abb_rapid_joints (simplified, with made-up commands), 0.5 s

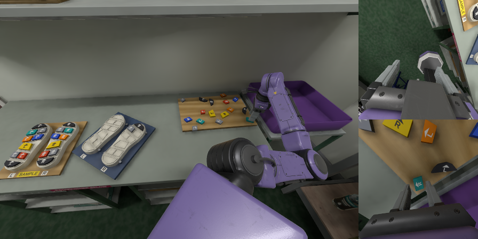R joints 120 146 88 99 13 140 -117, 62 -696 894, 0 0 -100, 23 -97 0, 39. L joints 152 52 44 92 -15 -120 69, 484 332 1131, 0 0 -100, 0 -100 0, 94. Torso joints 703. Base. Head -54 48. Camera 96 -64 1417, 39 -54 -75, -81 -59 0
T_ROB_R: MoveAbsJ [120.0,145.9,88.5,99.4,13.5,139.7,-117.0], v10, fine, tool0;
T_ROB_R: g_MoveTo 39.3;
T_ROB_L: MoveAbsJ [151.9,52.1,44.4,92.0,-15.4,-120.5,68.6], v10, fine, tool0;
T_ROB_L: g_MoveTo 94.0;
Set_torso [702.7];
Set_base [0.0,0.0,0.0];
Set_head [-54.1,48.3];

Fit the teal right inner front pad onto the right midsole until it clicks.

T_ROB_R: MoveAbsJ [121.7,146.6,86.0,98.9,13.9,136.5,-115.3], v30, fine, tool0;
